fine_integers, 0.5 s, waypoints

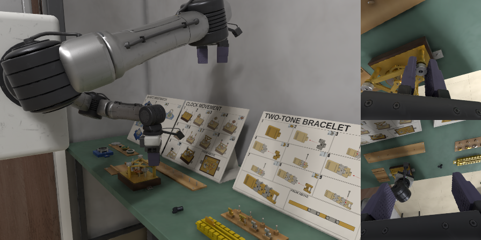R 607 21 452, 0 0 -100, 0 -100 0, 94. L 437 147 88, 0 0 -100, -56 -83 0, 18. Base. Camera -39 -776 424, 53 83 -17, 84 -54 -2
60667,2140,45181,31414,-7,10,9400,43651,14689,8846,-30042,9172,-73,1777,0,0,0

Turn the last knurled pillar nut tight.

60656,2161,45168,31417,-8,4,9400,43597,14762,8840,-19653,24551,-66,6,3,0,1
